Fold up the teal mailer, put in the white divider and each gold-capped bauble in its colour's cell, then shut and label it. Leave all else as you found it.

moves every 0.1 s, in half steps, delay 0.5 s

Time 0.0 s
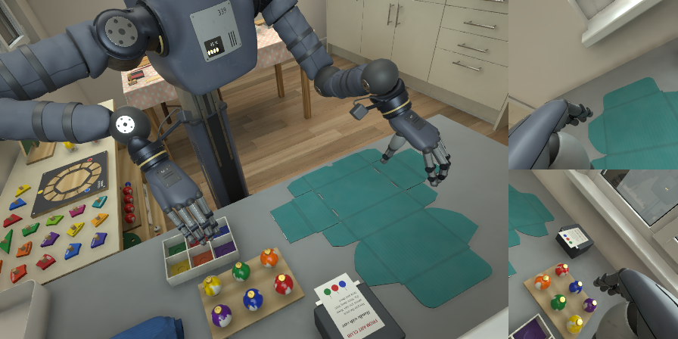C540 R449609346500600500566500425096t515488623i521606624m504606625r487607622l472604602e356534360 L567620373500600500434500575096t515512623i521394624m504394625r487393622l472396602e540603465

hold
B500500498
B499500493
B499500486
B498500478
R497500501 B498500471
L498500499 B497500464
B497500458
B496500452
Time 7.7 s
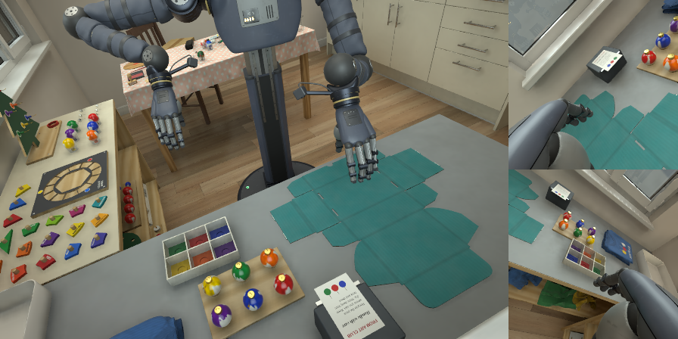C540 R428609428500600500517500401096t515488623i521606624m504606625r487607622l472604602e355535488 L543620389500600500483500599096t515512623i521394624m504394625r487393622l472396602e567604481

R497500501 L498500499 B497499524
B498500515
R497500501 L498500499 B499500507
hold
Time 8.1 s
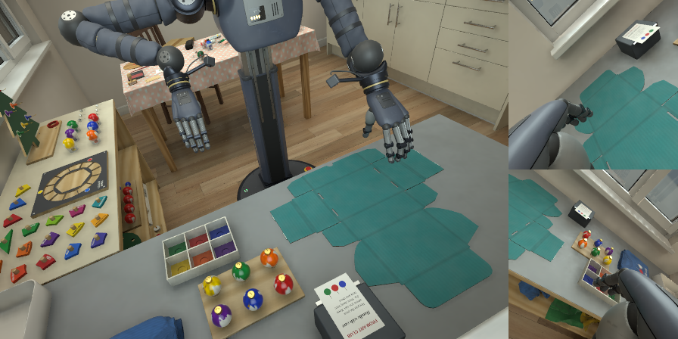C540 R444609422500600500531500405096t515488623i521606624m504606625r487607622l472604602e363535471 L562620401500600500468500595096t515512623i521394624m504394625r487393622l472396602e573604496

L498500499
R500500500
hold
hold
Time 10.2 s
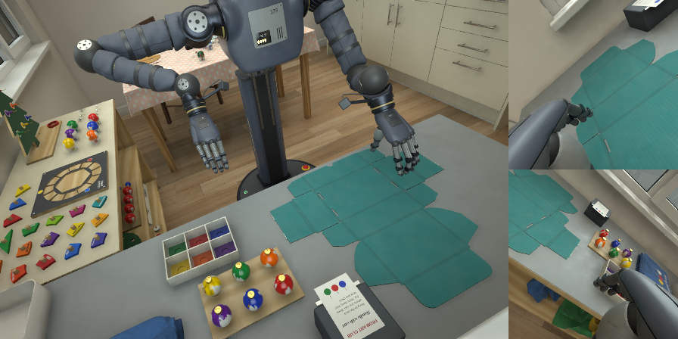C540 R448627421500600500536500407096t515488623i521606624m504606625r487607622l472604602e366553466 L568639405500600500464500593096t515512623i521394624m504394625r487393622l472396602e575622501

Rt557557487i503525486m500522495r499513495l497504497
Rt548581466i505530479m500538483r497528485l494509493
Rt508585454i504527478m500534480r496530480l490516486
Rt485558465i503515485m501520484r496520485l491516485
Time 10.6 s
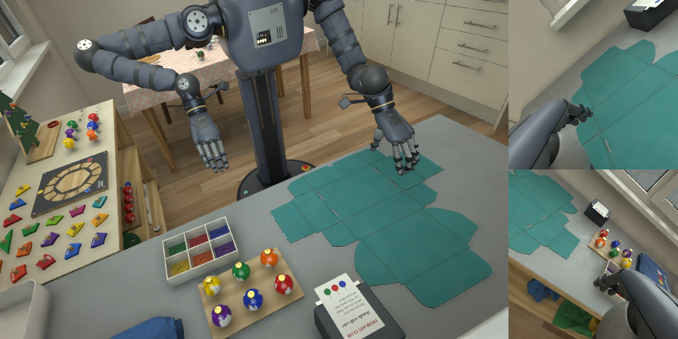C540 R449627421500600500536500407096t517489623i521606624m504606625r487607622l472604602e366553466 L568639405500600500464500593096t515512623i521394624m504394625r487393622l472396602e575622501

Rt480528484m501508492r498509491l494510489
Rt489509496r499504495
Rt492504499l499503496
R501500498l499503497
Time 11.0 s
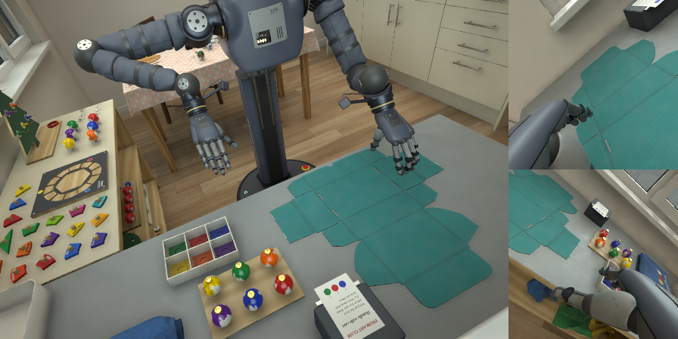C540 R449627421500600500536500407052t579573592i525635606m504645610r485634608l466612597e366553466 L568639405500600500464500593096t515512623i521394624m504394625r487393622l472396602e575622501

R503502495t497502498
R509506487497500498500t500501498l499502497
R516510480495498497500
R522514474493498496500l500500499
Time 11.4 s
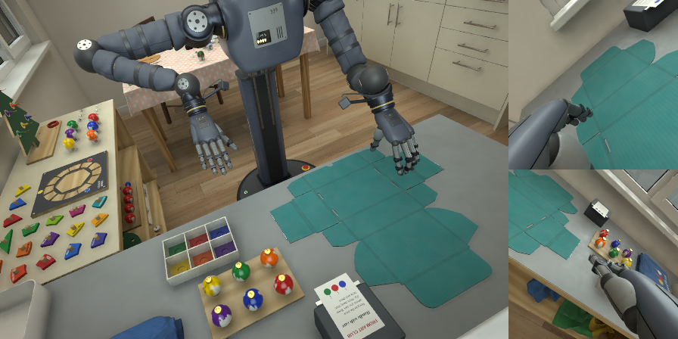C540 R449627421500600500536500407030t559602576i527640601m505653602r482644598l461620589e366553466 L568639405500600500464500593096t515512623i521394624m504394625r487393622l472396602e575622501

R528518466493498496500
R537522460491498496500
R545526455489498495500
R551530453487498494500
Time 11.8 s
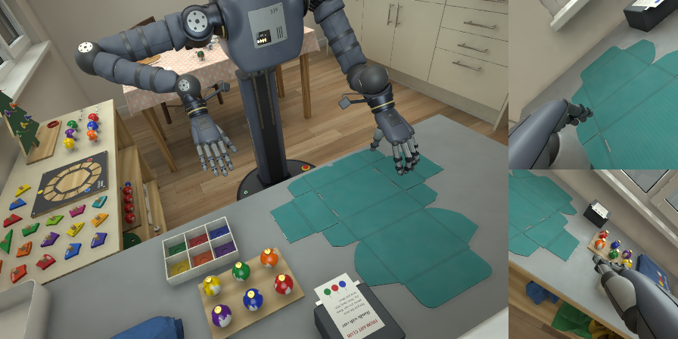C540 R450629418501600498537498407028t556604574i527640601m505653602r482645597l460623585e366556464 L568639405500600500464500593096t515512623i521394624m504394625r487393622l472396602e575622501

R558534453488500492500t499500500
R567536454488500492500i500503496
R575536454487500494500
R581538458486500493500
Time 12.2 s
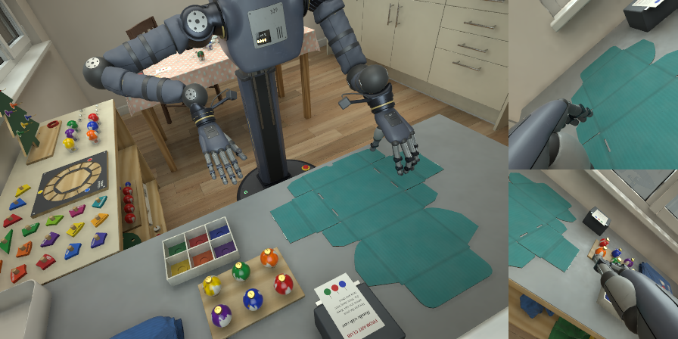C540 R458633410505600492538491408028t556604574i527640601m505653602r482645597l460623585e370568459 L568639405500600500464500593096t515512623i521394624m504394625r487393622l472396602e575622501

R590538464486500493500
R597538471487500494500
R601534479489500495500e590584491
R604532486488500497500e595580499
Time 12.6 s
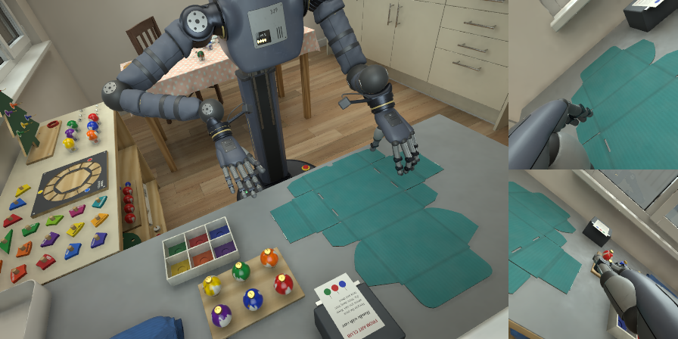C540 R472641399510598484538481409028t555604574i526640601m505653602r482645597l460623585e381586452 L568639405500600500464500593096t515512623i521394624m504394625r487393622l472396602e575622501

R605530494489500498500e600572502
R607524502491500496500e600562505
R605520508491500496500e599554511
R602516513491500499500e598544516
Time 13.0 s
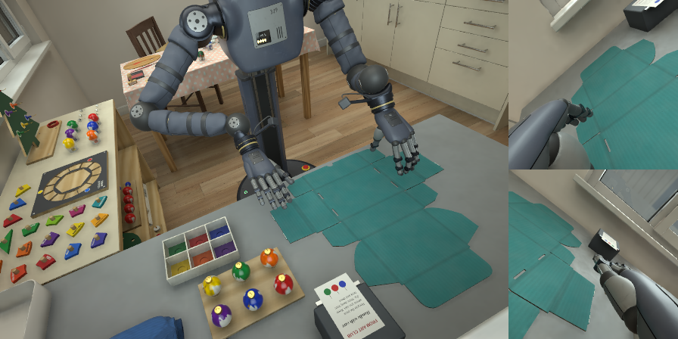C540 R493649392514596476537472411028t555604574i526640601m505653602r482645597l460623585e398604448 L568639405500600500464500593096t515512623i521394624m504394625r487393622l472396602e575622501

R598510520493498500500e593536519
R591504523494498498500e586528519
R583502524494500498500e578522521
R574498523494500498500e569516520
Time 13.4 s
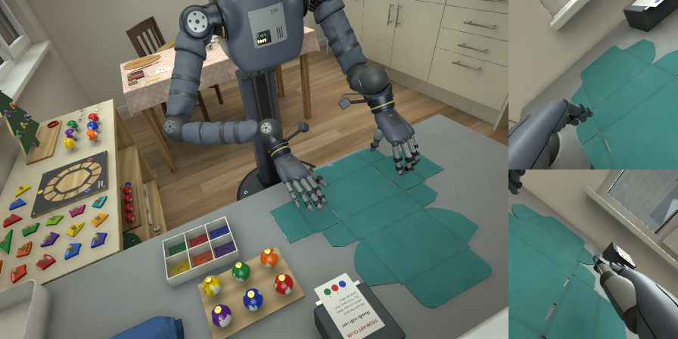C540 R515654392516594469536465414028t555604574i526640601m505653602r482645597l460623585e420617449 L568639405500600500464500593096t515512623i521394624m504394625r487393622l472396602e575622501

R562496523496498499500e558512518
R551496520496498499500e548508515
R539496517e537504513 L500498500
R527496511e525502510
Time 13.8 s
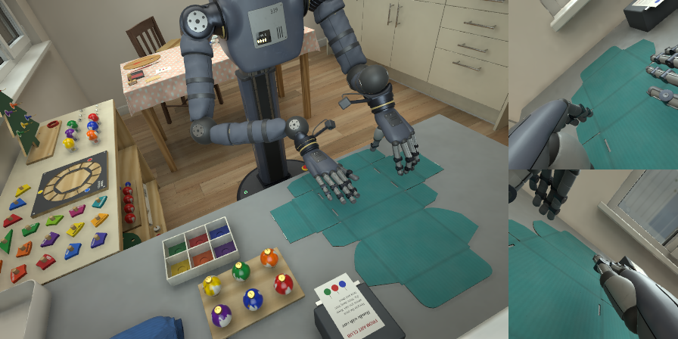C540 R535655396517592465537461416028t555604574i526640601m505653602r482645597l460623585e438624453 L568639405500600500464500593096t515512623i521394624m504394625r487393622l472396602e575622501

R514496507
hold
hold
R500504500
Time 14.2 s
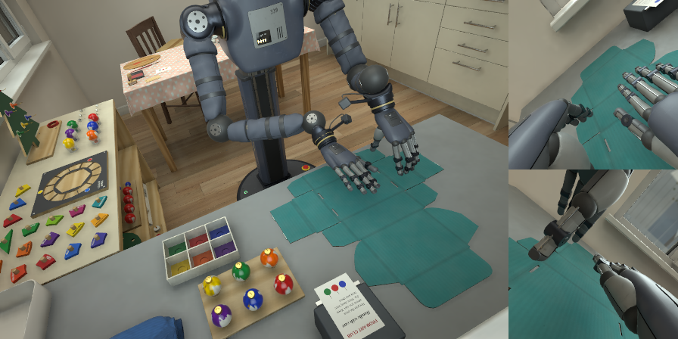C540 R547655400517591462537458417028t555604574i526640601m505653602r482645597l460623585e449625456 L568639405500600500464500593096t515512623i521394624m504394625r487393622l472396602e575622501

R499522502497498501500
R498544506
R499562509
R501570510500498500500
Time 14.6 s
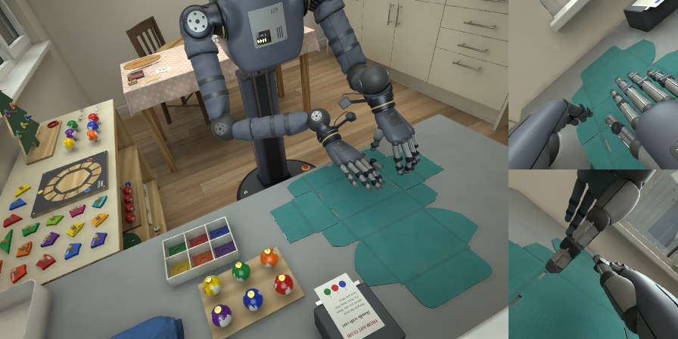C540 R548654401517591462537458417028t555604574i526640601m505653602r482645597l460623585e451625457 L568639405500600500464500593096t515512623i521394624m504394625r487393622l472396602e575622501

R499564509
R499552504e503504507
R501538503
R500526500
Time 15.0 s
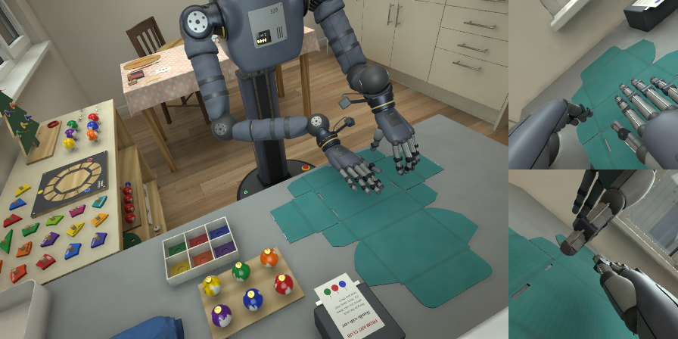C540 R548662402518590461538457418028t555604574i526640601m505653602r482645597l460623585e451627459 L568639405500600500464500593096t515512623i521394624m504394625r487393622l472396602e575622501

R497516501i501502497
Ri501501498
Rr500499502
Rt502499500m499499501r500499502
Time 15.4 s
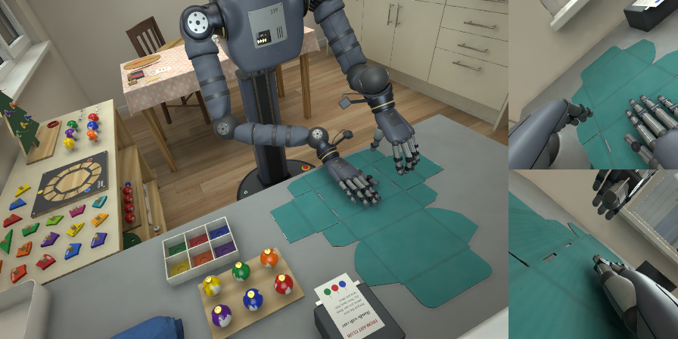C540 R549674403518590461539457418028t555604574i526642600m505653602r482645597l460623585e452628461 L568639405500600500464500593096t515512623i521394624m504394625r487393622l472396602e575622501

Ri501500498r500499501
Rt502499500i501500498
R500508500t503499501i501500498m499499502
R500512500i501500498m499498502r500499502
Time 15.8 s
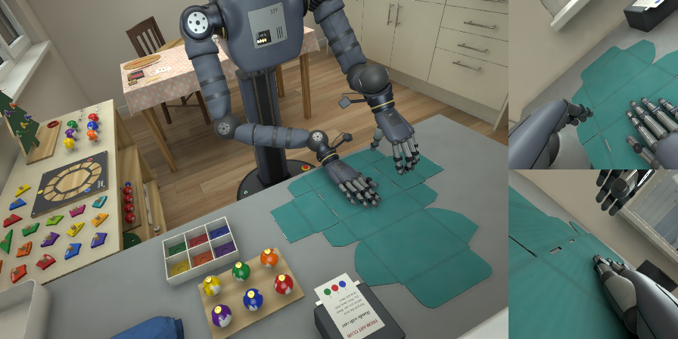C540 R548675403519590460538456419030t555604574i526644597m505654601r482645597l460623585e452628462 L568639405500600500464500593096t515512623i521394624m504394625r487393622l472396602e575622501

R497518501t501500501i501500497m499498502
R497522501t497501500
R496522502t495501501i502500497
R491524513i501502495m501497503l500499501 L501502498
R485526529i500501499m502497504
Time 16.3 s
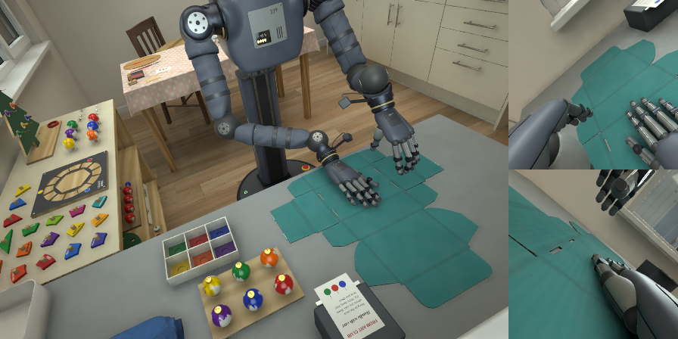C540 R549675403519590460538456419031t558603574i526644596m504654601r482645597l460623585e452628462 L568639405500600500464500593096t515512623i521394624m504394625r487393622l472396602e575622501

R480528551t494501502i499502500m502496505r502497503
R477530566t498500502i499498506
R476530575t499499502l500499502
R475530577t503498502m501495506r501496504
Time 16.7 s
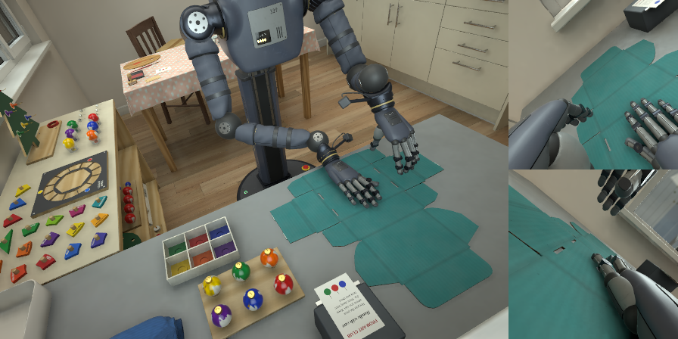C540 R549675404519590460538455419031t556604573i528645592m503655600r481647596l460623584e453629463 L568639406500600500464500593096t515512623i521394624m504394625r487393622l472396602e575622501

R475532577i500499501m501494506r501496505
R474532574t506497502m501494507l501498502
R478532565t504497502m501493507
R481532550i499498503m501493508r501495506l501498503
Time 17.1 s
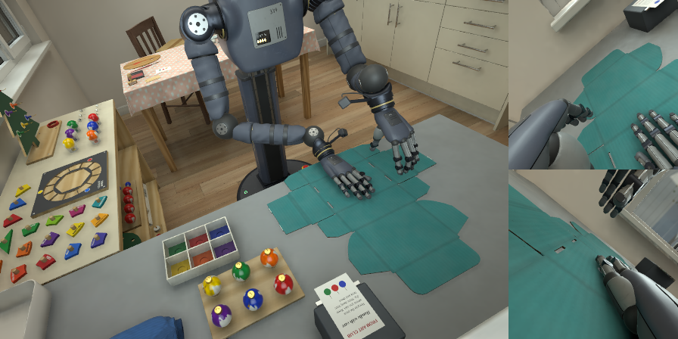C540 R546675415520590460538456419029t550606574i527646594m504656599r482647595l460624584e448632469 L568639406500600500464500593096t515512623i521394624m504394625r487393622l472396602e575622501

R486532532t505497502i499497503r500494506
Rt507496502i499496504m500493508l500498503
R492532512t507496502m500492508r500494506l500497503
Rt508496502m500492508r500494507l500496504
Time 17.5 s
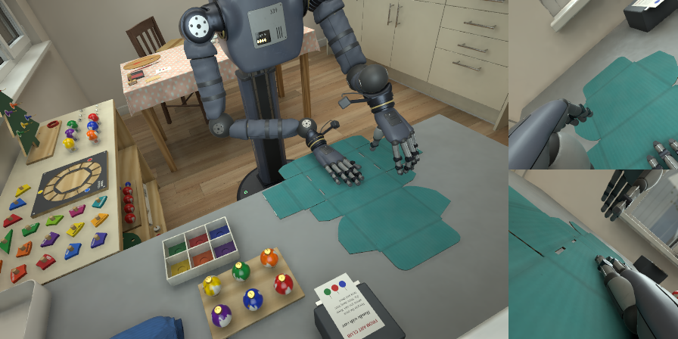C540 R542675428520590460537456419030t551606574i527646594m504655600r483647595l460624584e443635477 L568639406500600500464500593096t515512623i521394624m504394625r487393622l472396602e575622501

R492532512i499497504m500492508
Rt508496502i499496504r499494507l499498502
R492530509m500492508 L502500501t500496501i500504501m500504500r500504500l500503502
R492518509t506496502 L505490518494502498500t500489501i500512501m500512500r500512500l500509505e519502522
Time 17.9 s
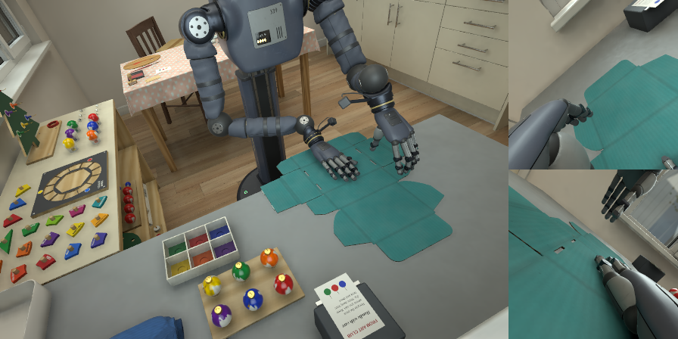C540 R542675431520589460537455419029t552605574i527644595m505654601r483646596l461623585e442635479 L568639405500600500464500593096t515512623i521394624m504394625r487393622l472396602e575622501

R490502508t506496502i500496505m500492509 L510478536488502497500t500489501i500513501m500512500r500512500e530508545
R492484502506500506500t505497501i500496505m500492509l500499501 L514468555481502492500t500488500i500511500m500512500r500512500l501509504
R493468486508500506500t502499500 L516462566477504492500t500488500i500511500m500512500r500512500l501510503
R485454451516500508500t497502499i500501500m500495505r500497503l500501498 L514460572472506491500t500488500i500511500m500512500r500512500l500511502
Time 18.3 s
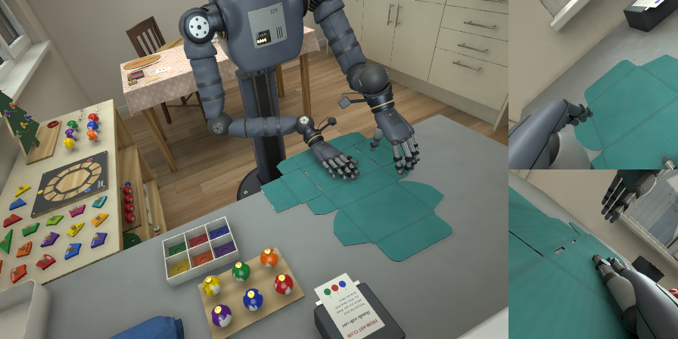C540 R542675431520589459537455419030t556604575i526644596m504654601r482645597l460623585e442635479 L568639406500600500464500593096t515511623i521396625m504395625r487394622l472396603e575622501

R476444421521498512500t495503498i500503497m500502498r500503496e495478432 L510462574469506489500t500488500i500511500m500512500r500512500l500512501
R474436403526496515500t495503499i500503497m500506494r500505495l500501499e499468412 L501470570463504487500t500489500i500512500m500512500r500512500l500511500
R471436396529496515500i500502497m500507493r500505495e504462408 L489480563458504486500t500490500i500512500m500512500r500512500l500511500
R471440393529496515500e509456412 L468504541458502486500t500491500i500513500m500512500r500512500l500511500
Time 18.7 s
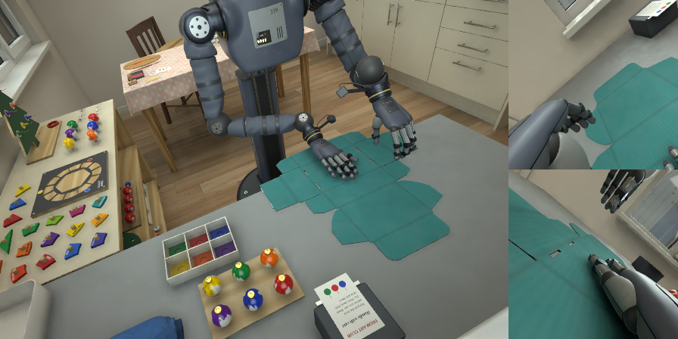C540 R541671431518591462539458418028t561600576i526640601m505647609r482640603l460621587e441635478 L571632416505599487466514593068t515495624i521412626m504411625r488411622l473409609e581625513

R467448391527498513500e512450414 L447526517458500486500t500490500i500513500m500512500r500512500l500511500
R466464386525498512500t501500500m500501499 L437542501458500486500t500490500i500507500m500512500r500511500l500512500
R463478383525498512500i501502497m500501499 L436548495461500486500t500489500i500507500m500506500r500506500l500506500
R465486387523498513500t499500500m500501498 L438548495465500488500t500497499i500505499m500501499r500504500l500504500e389516550
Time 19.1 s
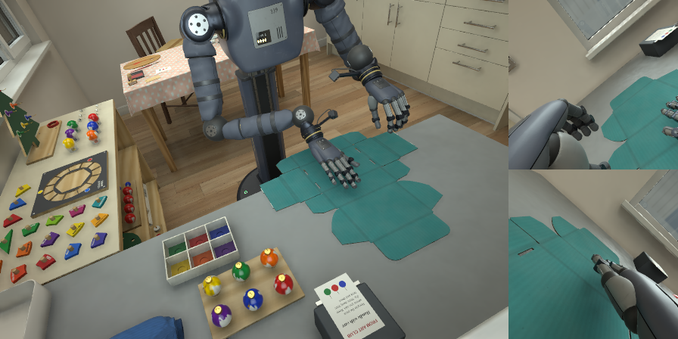C540 R535659413509597479544478413028t556604575i526642599m505652604r482645598l460623585e441629462 L572625430513591461472541587038t515481625i521428626m504427625r488427622l473425609e584628537

R467490396519498511500 L443544495468500490500t502483494i499512496m500506498e388508538
R475494418514498507500 L452540496474502492500t500496499i500503499m500502500e411502522
R483496443509500504500m500501498 L463532497483502493500t501484494i500507497m500505498e450500510
R491498470503500502500 L482518498491500496500t502483493i500508496m500504498e486500500
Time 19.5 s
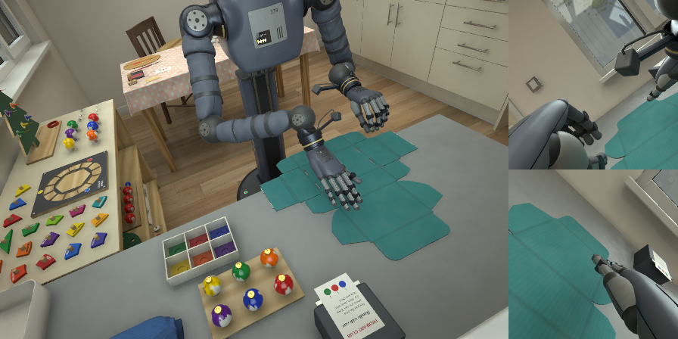C540 R527651389499600499547499412029t557603575i526641600m505654602r482645598l460622585e444618445 L561631431521574436477568570013t515469625i521440626m504441626r487440622l472438610e566634554

L496506499t500504502i500498501m500499501e498502499
L500500500498500499500t500507503m500497502e503502499
Lt500508503i500496501m500496501e502500501
Lm500498501
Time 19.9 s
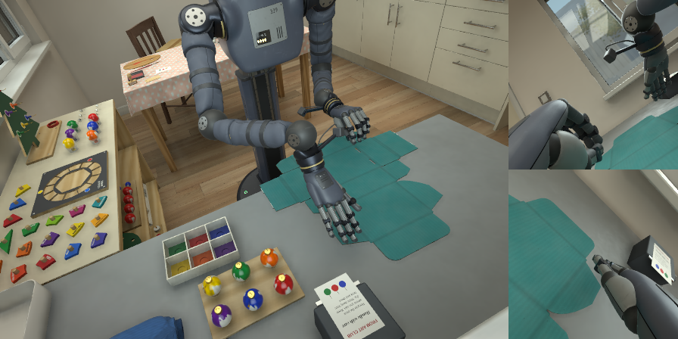C540 R521650372493599511548513413028t555604575i527641600m505652604r482645598l460622585e449608435 L550639429524559423482581556000t516459622i521447624m504445624r487442622l472440610e548635560

hold
Ri500499501m500501498
Rt511492504i498495505m499495504r500498501
Rt523468520i494485513m499454521r501475518l501492507
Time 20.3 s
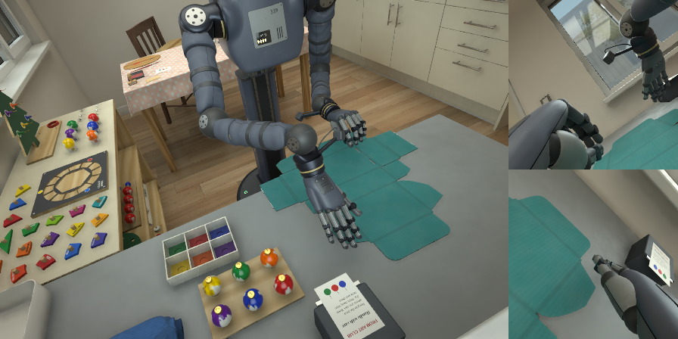C540 R521649370492599511548513413027t555604575i527641600m505651605r482645598l460622585e449607435 L550639429525557422483582555003t515462623i521445625m504444625r487442622l472440610e548635559

Rt514438538i491476517m500411503r504426518l506462519
Rt479416544i492474514m502408463r507404481l515427502
Rt441416529m502447447r506429452l516430469
Rt447447511i498493503m502485469r503473454l505460458
Rt469473498l506491475
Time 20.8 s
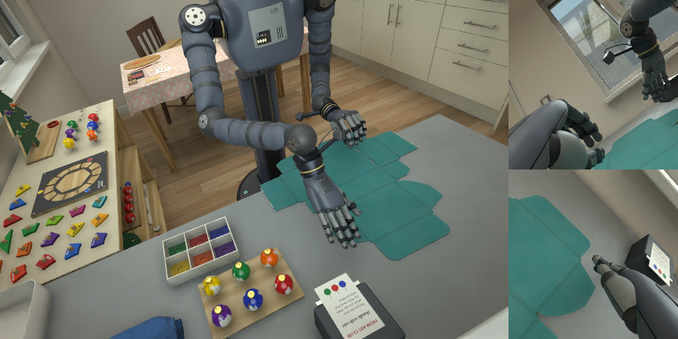C540 R521649370492599511548513413026t562599577i525635606m504645612r482642600l460622586e449607435 L550639429525557422483582555006t515464624i521442625m504442626r487442622l472440610e548635559

Rt488490497m500500496r500500493l504500494
Rl502501496
Rt498508501i499496501
R504502493t500516501i500489502 L497506501e508500498
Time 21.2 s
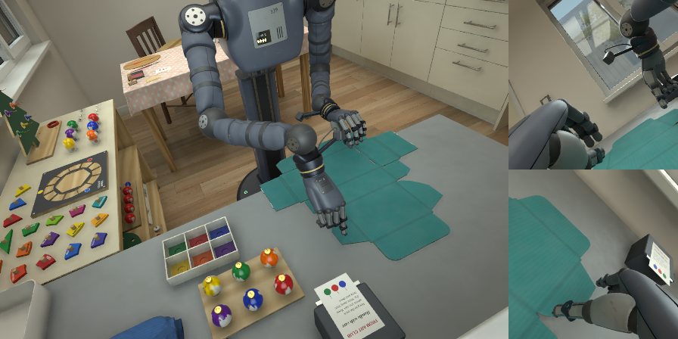C540 R521650370492599511548513413055t535504626i516604624m506544580r490541579l473540577e449607435 L550639429525557422483582555006t515464624i521442625m504443626r487442622l472440610e548635559

R509504490t500515499i500488501 L494514501e517500497
R512506486t500511493i500492499 L493518500e519500496
R513506485t500510487 L494518501e521500495
R513504485499500497500t500508487i500492488 L493518500e521500495
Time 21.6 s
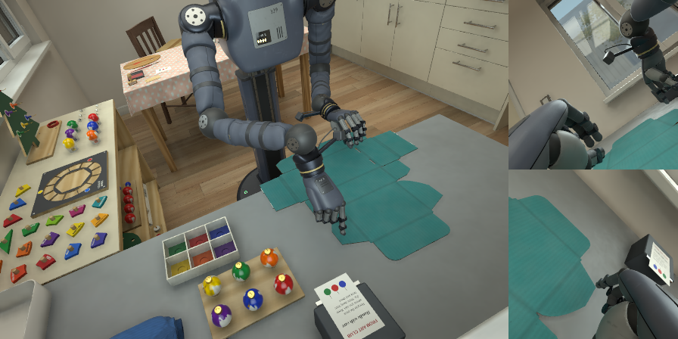C540 R521650370492599511548513413071t515488623i516605624m506543575r490540566l478539561e449607435 L550639429525557422483582555006t515464624i521442625m504443626r487442622l472440610e548635559

R511504488i500490484 L493518500e521500495
R511504488t500507498i501491498m500500499r500501499l500500499 L492520502e519500493
R512504486t498500499i500499495m501500500r500501500l501500500 L492524502e519500493
R512504486498500499500t500499499i500500495m500500501 L492524502
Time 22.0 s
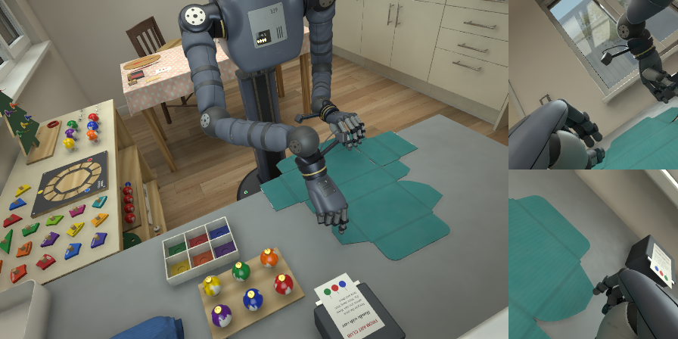C540 R523651368492599511547513413044t515508620i515590626m506543574r490540566l478539560e452606434 L549642429525557422483582555006t515464624i521442625m504443626r487442622l472440610e552635559

R510504485m500500501r500500501 L490526501
R509504487 L490526501
R509504487 L490524501
R509510487 L494518501
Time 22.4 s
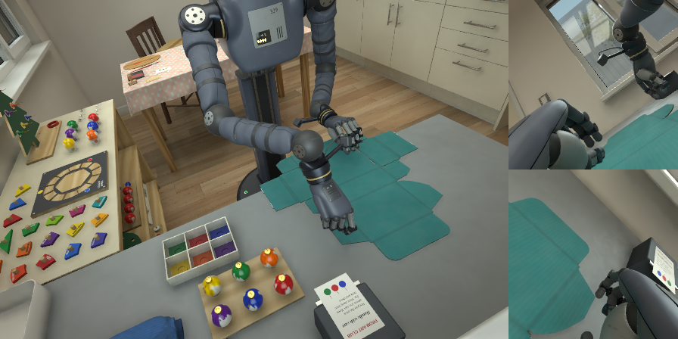C540 R525652365493599511548513413030t515516610i516579617m506544574r490540566l478539559e456604433 L547646430525557422483582555006t515464624i521442625m504443626r487442622l472440610e556635557

R511512488498500499500 L500512500
R511512488 L500512500
R509514487 L500510500
R511514488 L499510502
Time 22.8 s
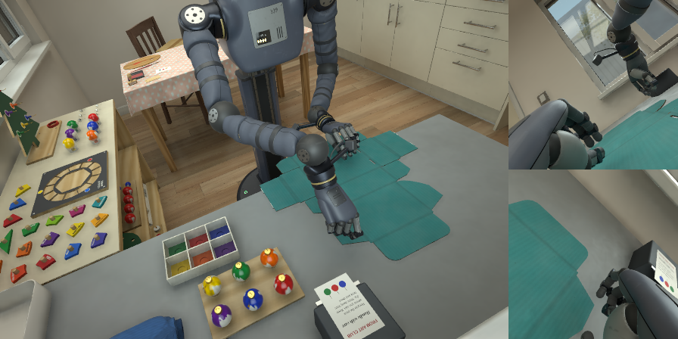C540 R527652362494599510548512413032t515514609i515580610m506543575r490540566l479539560e460601432 L545652430525557422483582555006t515464624i521442625m504443626r487442622l472440610e556635556

R509512490 L499510502
R506506494498500499500
R501504498 L500504500t500502501
hold
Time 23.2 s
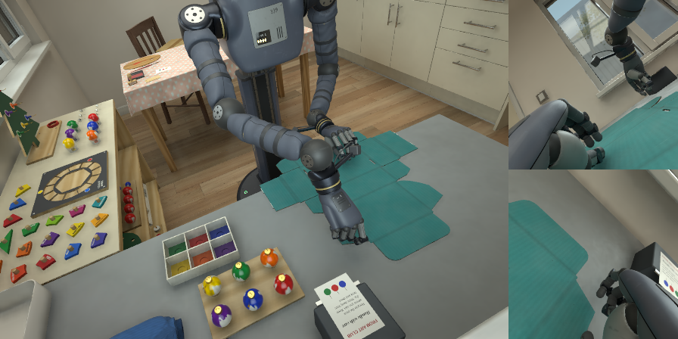C540 R529655359494599510548511413032t515514609i515580610m506543575r490540566l479539560e464599432 L545655430525557422483582555006t515464624i521442625m504443626r487442622l472440610e557635555

Lt500504501
Lt500505501
L501508498
L501514498t500506502
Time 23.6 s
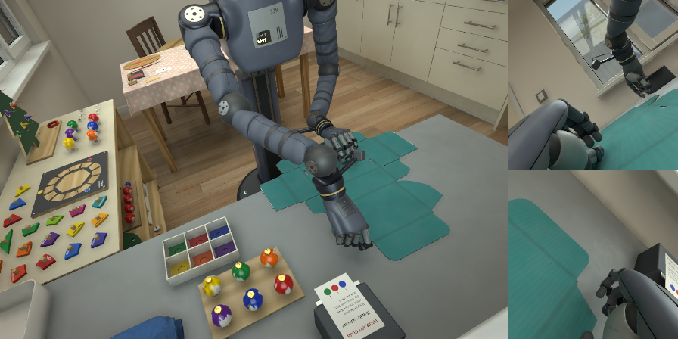C540 R531657358495599509548511413032t515514609i515580610m506543575r490540566l479539560e467597432 L544656430525557422483582555004t515461623i521442625m504443626r487442622l472440610e557635555

L500516500
L501514498t500509503
L501514498t499512503
L502516497t499514504
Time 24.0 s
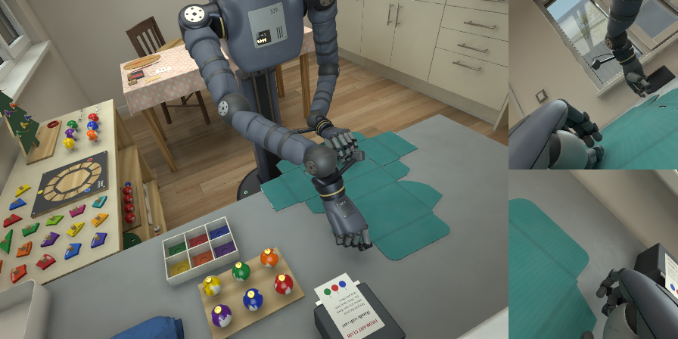C540 R531657358495599509548511413032t515514609i515580610m506543575r490540566l479539560e467597432 L544656430525557422483582555003t515460623i521442625m504443626r487442622l472440610e557635555

Lt499516504
L502514497502500501500t500519505
Lt499521505
Lt500523505
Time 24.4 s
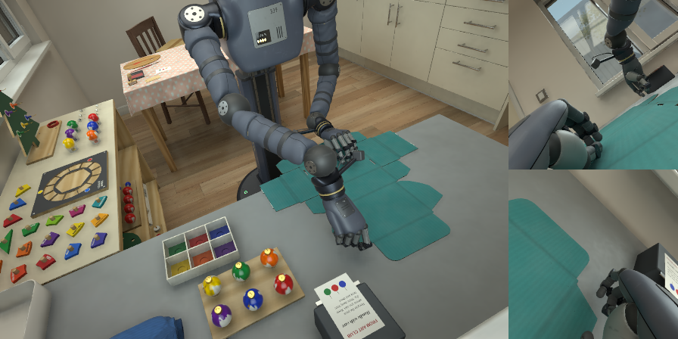C540 R531657358495599509548510413032t515514609i515580610m506543575r490540566l479539560e467597432 L544657430525557422483582554000t515456622i521442625m504443626r487442622l472440610e558635555

R501504498 Lt500524505
R498514499501502498500 L502518497t500526505
R496524502501504498500 L502520497t500527505
R494526506 Lt499529504
R496520509500502500500 Lt499531504
R498512513 Lt499532504
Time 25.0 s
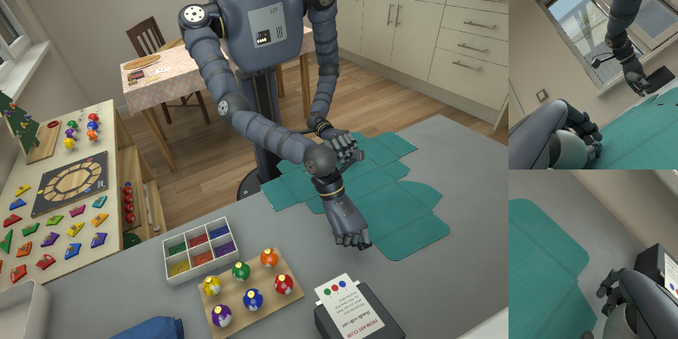C540 R531657358495599509548510413032t515514609i515580610m506543575r490540566l479539560e467597432 L544657430525557421482582554000t515456622i521442625m504443626r487442622l472440610e558635554

R499508519 Lt499533505
R499502516503500502500i500500501 L501522498t499534505
R498494513507500504500 Lt499535505
R499486512508498506500i500496500 Lt500536505
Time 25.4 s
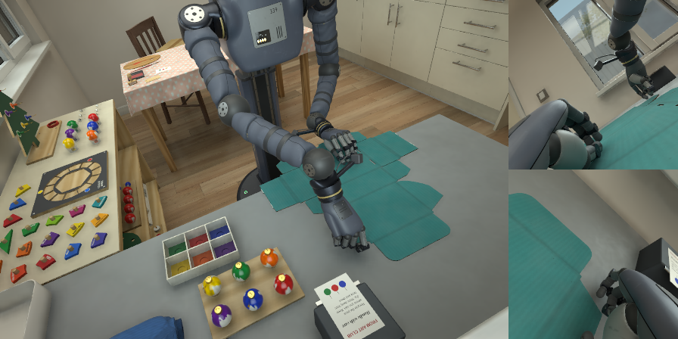C540 R530661359496599509546510412032t515514609i515580609m506543575r490540566l479539560e465600433 L544657430525556421482583554000t515456622i521442625m504443626r487442622l472440610e558635554

R501476510509494504500i501493499 Lt500537504
R499470512509492504500i501490499 L501522498t500537504
R498470513509490504500i502488498 Lt500538504
R501482513i502485498 L501522498
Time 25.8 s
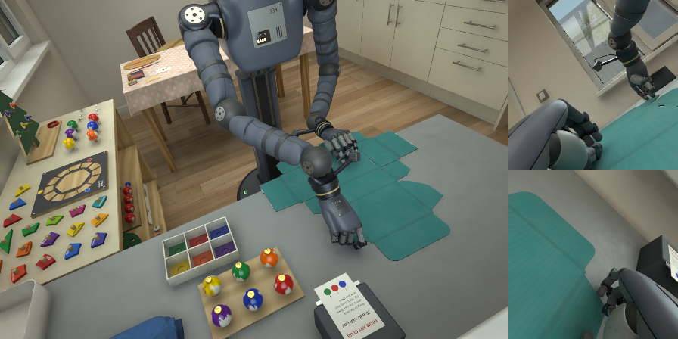C540 R529660362495599510545511412034t515514609i515584610m506543575r490540566l479539560e463603434 L544657430525556421482583553000t515458622i521442625m504443626r487442622l472440610e558635554

Ri503483497 L501522498t501538503
Ri503481496 Lt501538502
Ri503480496 L503522499
Ri503479496
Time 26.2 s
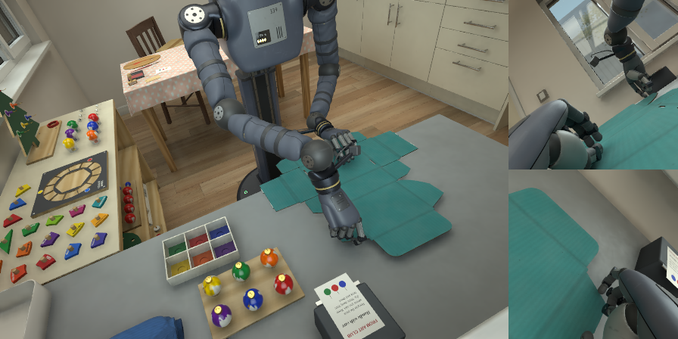C540 R528655364492599514548516414037t515514609i514589611m506543575r490540566l479539560e462601432 L544657430525556421482583553002t515459623i521442625m504443626r487442622l472440610e558635554

Ri503480496 Lt502535503
Ri503483495 L501522498
hold
Ri502488496 Lt501533502
